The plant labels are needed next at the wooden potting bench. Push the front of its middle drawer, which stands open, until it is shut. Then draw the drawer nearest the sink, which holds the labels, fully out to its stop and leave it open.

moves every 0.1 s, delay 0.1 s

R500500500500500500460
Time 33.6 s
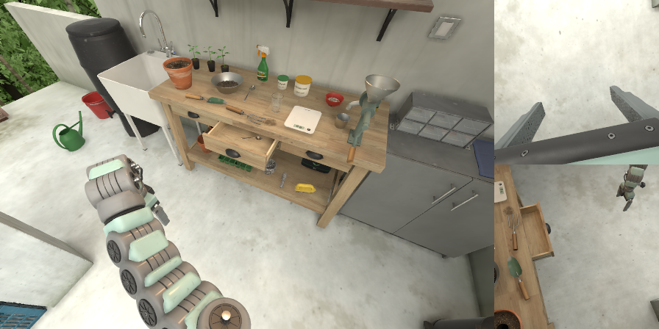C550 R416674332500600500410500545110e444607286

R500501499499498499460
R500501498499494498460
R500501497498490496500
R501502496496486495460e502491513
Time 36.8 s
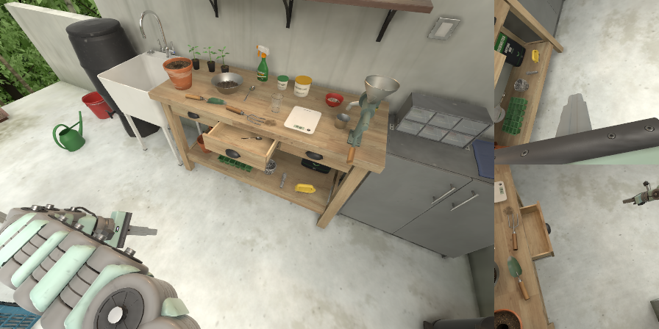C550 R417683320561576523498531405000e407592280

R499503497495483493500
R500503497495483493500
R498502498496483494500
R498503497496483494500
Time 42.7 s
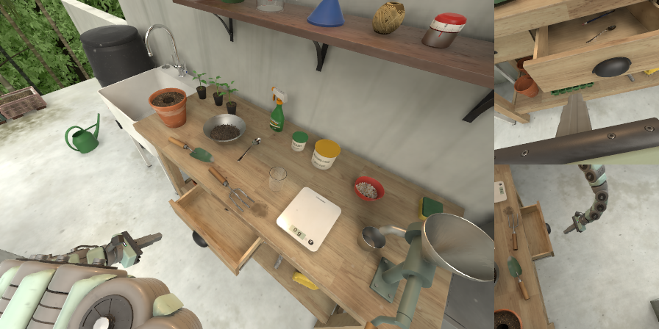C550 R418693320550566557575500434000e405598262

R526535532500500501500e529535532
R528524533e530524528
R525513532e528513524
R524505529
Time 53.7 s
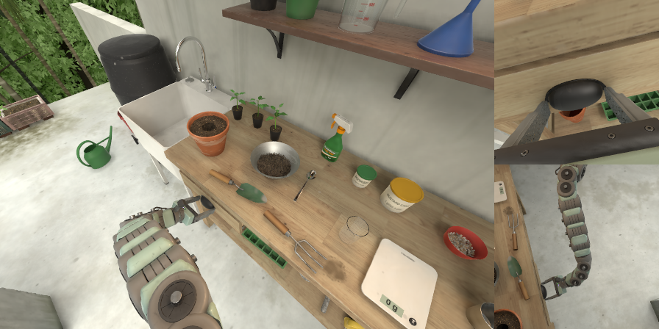C550 R453711364554558561575500433092e434624292

R462502456
R462502456
R462502456
R462503456
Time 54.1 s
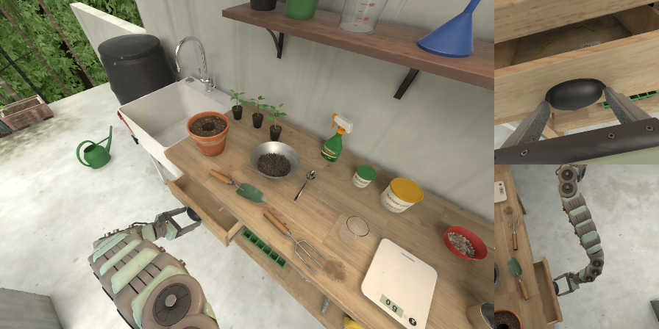C550 R440711349554558561574500433092e425624282

R462503456
R461503455
R461503455
R461503455
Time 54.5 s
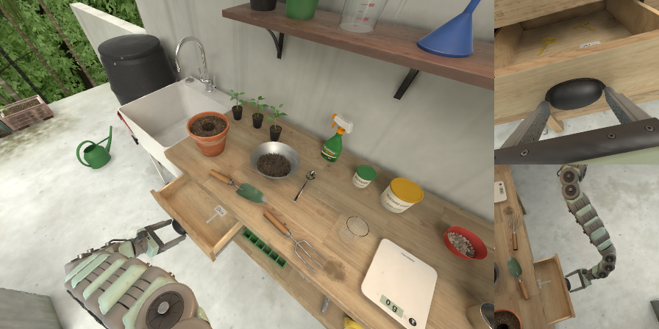C550 R426711333554558561574500433092e417627270

R462503456
R462503456
R463503457
R466503460e484514464
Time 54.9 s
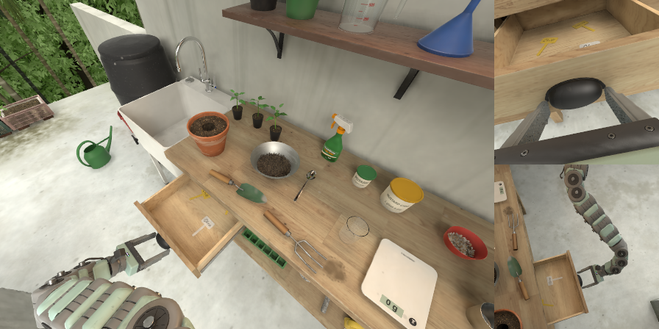C550 R413711318555558560574500433092e409631257

R471503466e486513469
R479503475
R485503481
R490503487
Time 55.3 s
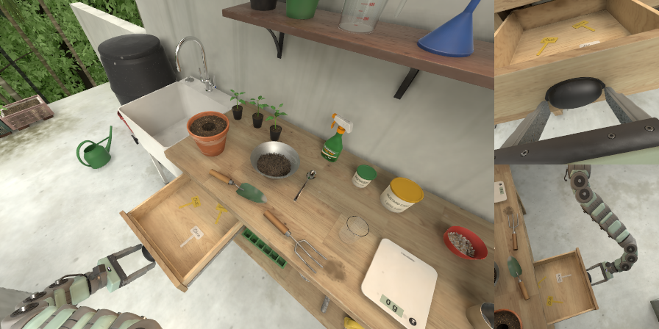C550 R403711307555558561574500433092e403636246

hold
hold
hold
R493503491
R492503489
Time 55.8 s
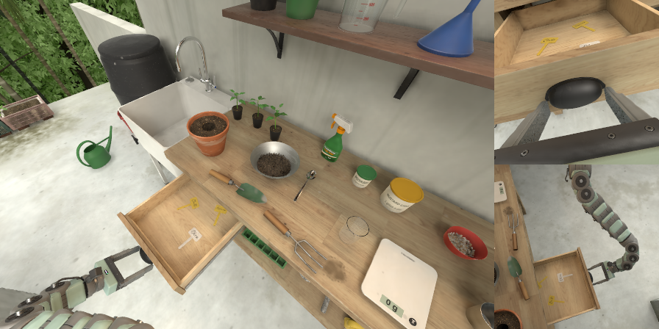C550 R402711306555558561574500433092e403636244

R490503487
R490503487
R490503487
R490502488
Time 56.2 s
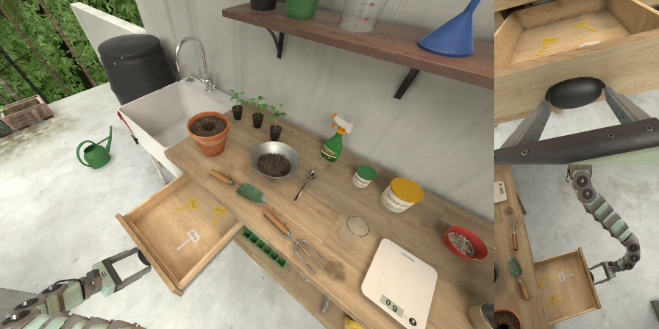C550 R400711305555558561574500433092e402637243

R489502486
R498501496499500501500
hold
hold
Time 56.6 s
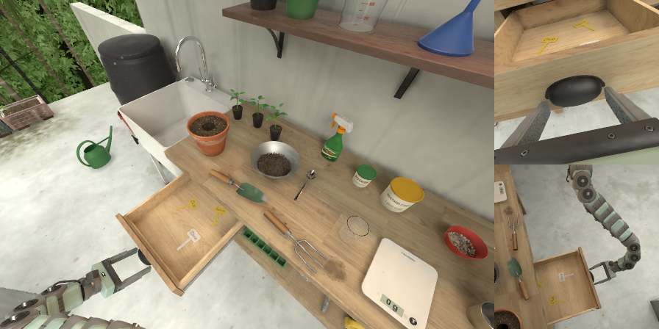C550 R400711304554558561575500433092e402637243

hold
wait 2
R498502496499500501518
R498502495
R497502494
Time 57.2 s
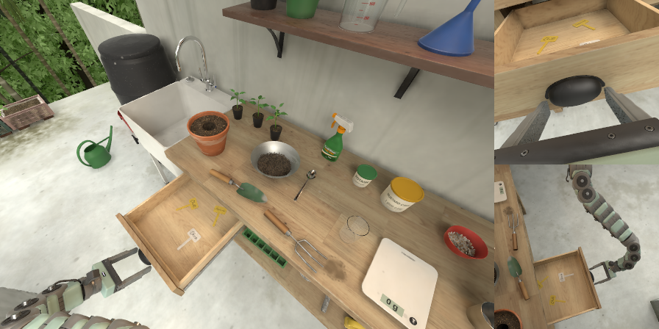C550 R400711304554558561575500433092e402636243

R496501494
R498499498
R498499498
R497499496
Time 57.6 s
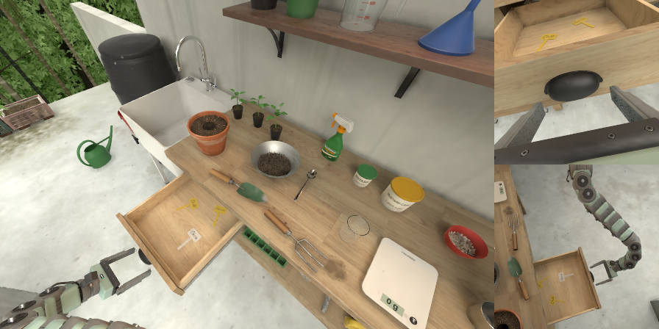C550 R399711302554559560575500434110e401636242

R494496493
R489491489
R484486483
R481483479
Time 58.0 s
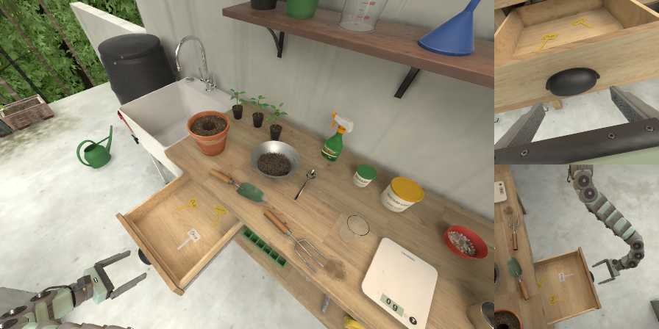C550 R396709299554559560575500433110e400635240

R481482478
R486485483
R491490489e488487495
R496495495e491489500
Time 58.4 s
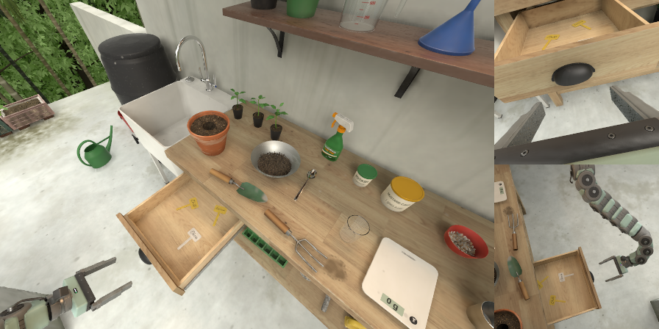C550 R389702291553559560575500433110e395631234

hold
hold
hold
hold
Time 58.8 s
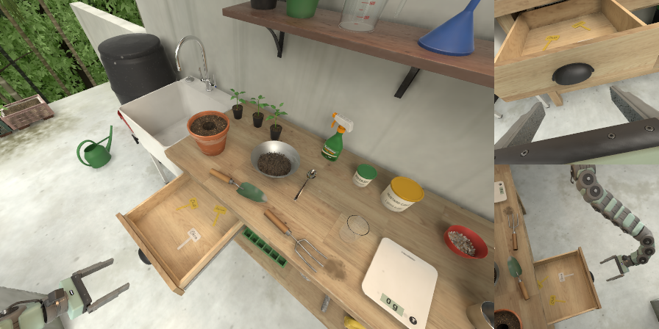C550 R388701290554559560575500433110e392628234

hold
hold
hold
hold
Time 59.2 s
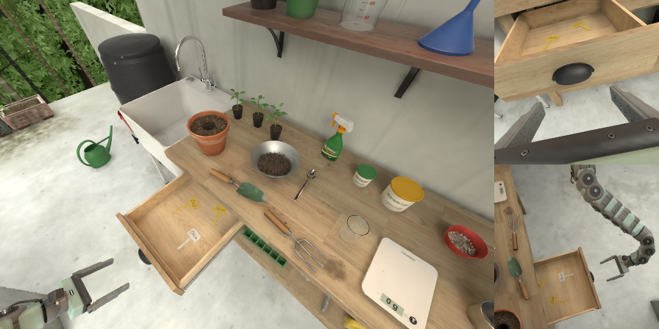C550 R388701290554559560575500433110e393628234

hold
hold
hold
hold
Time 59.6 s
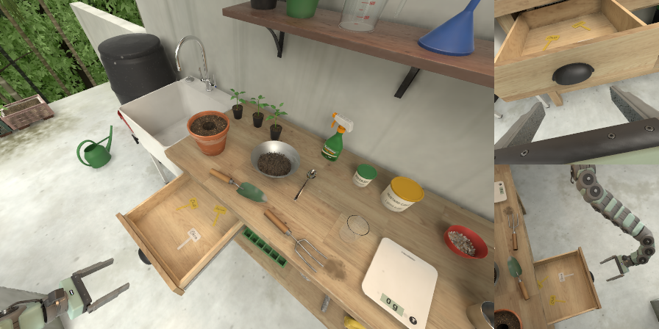C550 R388701290554559560575500433110e393628234

done
